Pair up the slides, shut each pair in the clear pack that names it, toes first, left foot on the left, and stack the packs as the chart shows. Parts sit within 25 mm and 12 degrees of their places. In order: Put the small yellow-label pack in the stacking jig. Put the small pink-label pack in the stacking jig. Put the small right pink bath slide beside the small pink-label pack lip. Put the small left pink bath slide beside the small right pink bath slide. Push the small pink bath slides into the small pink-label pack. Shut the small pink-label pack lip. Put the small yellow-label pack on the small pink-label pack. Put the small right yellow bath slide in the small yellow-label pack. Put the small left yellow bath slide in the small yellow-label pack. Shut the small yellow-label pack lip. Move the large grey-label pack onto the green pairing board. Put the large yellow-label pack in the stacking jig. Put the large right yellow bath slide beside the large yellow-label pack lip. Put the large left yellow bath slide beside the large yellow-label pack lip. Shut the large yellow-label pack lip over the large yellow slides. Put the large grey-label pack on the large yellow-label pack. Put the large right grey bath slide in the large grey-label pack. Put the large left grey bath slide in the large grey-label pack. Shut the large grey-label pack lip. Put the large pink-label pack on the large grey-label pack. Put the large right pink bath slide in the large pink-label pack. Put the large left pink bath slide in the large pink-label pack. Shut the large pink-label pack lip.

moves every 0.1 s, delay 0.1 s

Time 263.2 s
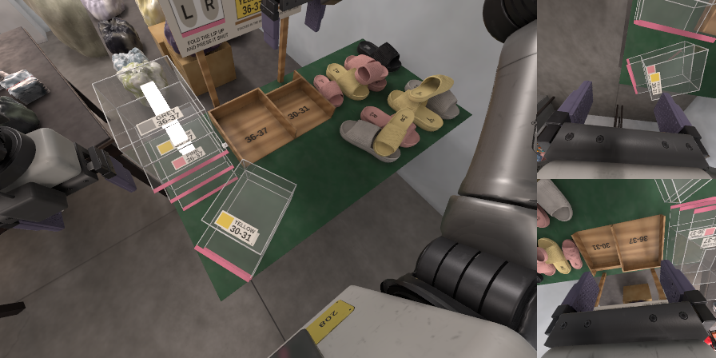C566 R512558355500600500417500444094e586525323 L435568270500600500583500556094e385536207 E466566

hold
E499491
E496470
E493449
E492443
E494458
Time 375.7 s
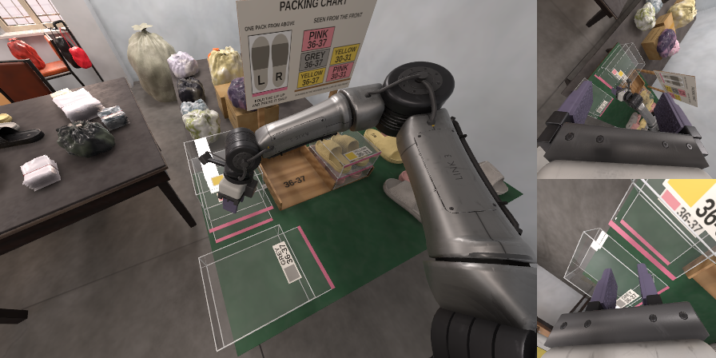C552 R472611315479597493541515590034e557541328 L415503276494576564544444570094e393520188 E464552

R468485504515529500500
R469487502515529503500
R471493500514529506500
R472499499513527509500e461485479
R477509499511522509500
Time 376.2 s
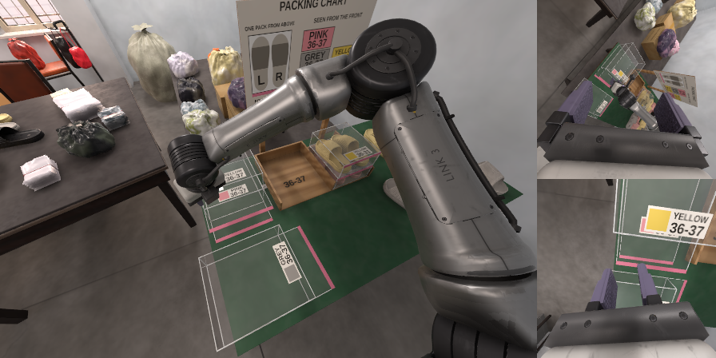C552 R455605317482593531582498557034e535529318 L415503276494576564544444570094e393520188 E464552

R484515501508516507500
R491517504504508503500
R497514504
R499508502500500500500
hold
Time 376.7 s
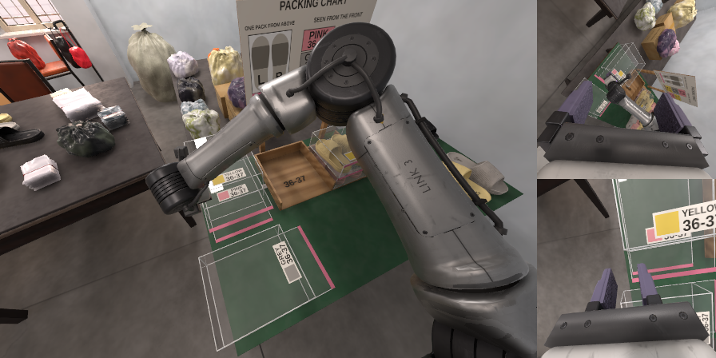C552 R449612318482588543592500540034e527531315 L415503276494576564544444570094e393520188 E464552

R500500500
hold
R500501500
R500505501
R499510503
R497518506
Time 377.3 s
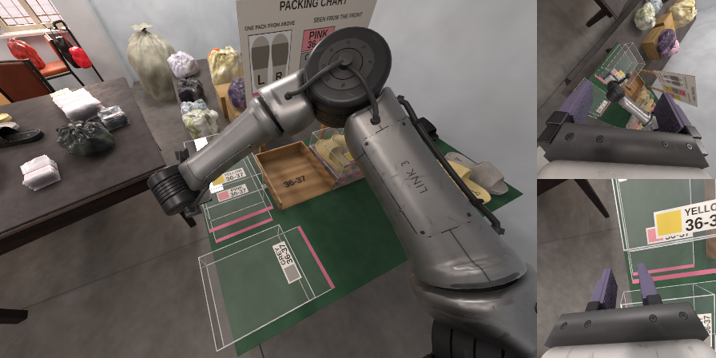C552 R449613318482588543592500540034e526532316 L415503276494576564544444570094e393520188 E464552

R496525508500500501500
R496525509e495521507
R496522509e498525509
R496520509e498523507
R496520509
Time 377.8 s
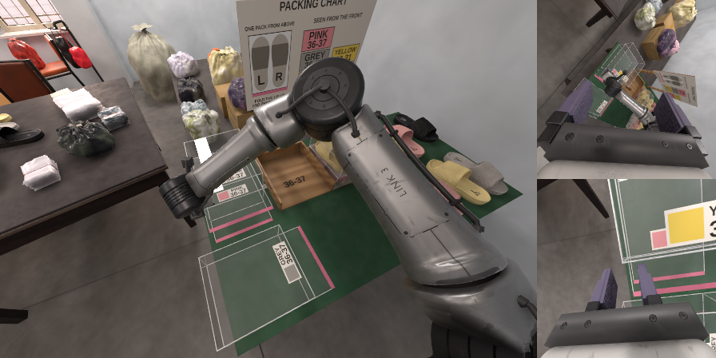C552 R447625322481588543592500540034e524542319 L415503276494576564544444570094e393520188 E464552

R496519509
R497517509
R498510505
hold
R500500500
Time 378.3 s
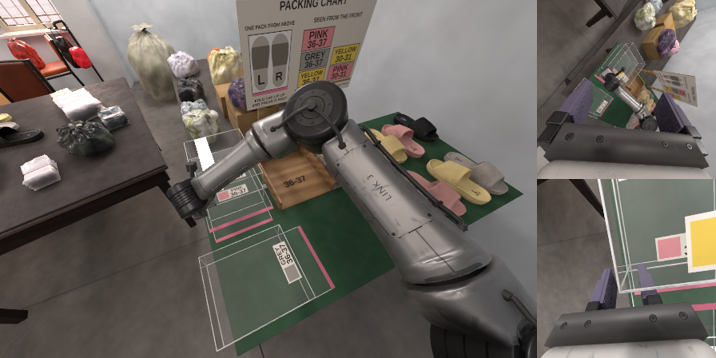C552 R445634327481588543592500540034e522550320 L415503276494576564544444570094e393520188 E464552

R500500501500500500466
hold
hold
hold
hold
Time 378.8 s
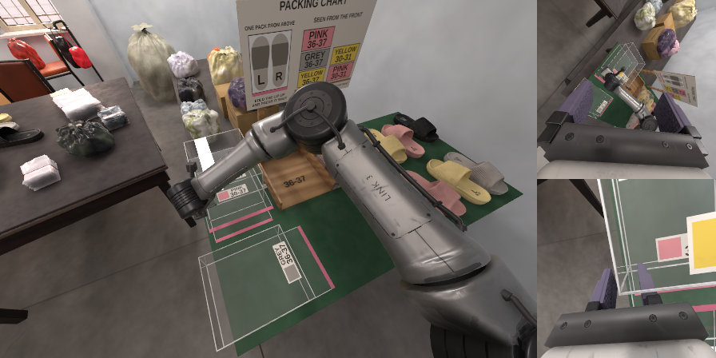C552 R445634327481588543592500540025e522550320 L415503276494576564545444570094e393520188 E464552

hold
hold
hold
hold
hold
